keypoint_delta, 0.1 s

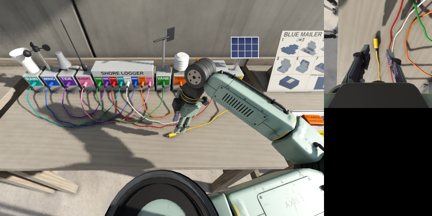R 64 491 324, -18 98 -5, -25 0 97, 44. Base. Head 0 50. Camera 564, 0 77 64, 100 0 0

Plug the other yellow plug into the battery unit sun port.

R490515494503500499497500497 B500500500
